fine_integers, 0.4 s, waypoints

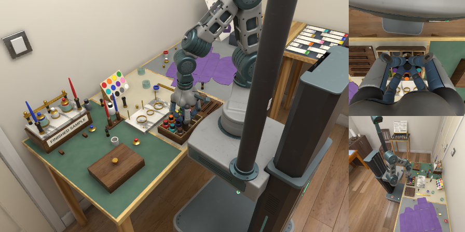R 276 55 857, 0 0 -100, 64 77 0, 15, tips 0 -16 157, 18 0 156, 0 18 157, -16 0 157. Base. Camera -266 662 1595, 53 -53 -67, -73 -68 -3
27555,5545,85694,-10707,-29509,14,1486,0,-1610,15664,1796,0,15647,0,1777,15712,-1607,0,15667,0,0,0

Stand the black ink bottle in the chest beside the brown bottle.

27545,5543,82720,-10710,-29515,0,39,0,-295,14960,-302,100,14449,100,-518,14413,393,100,14468,4,1,0
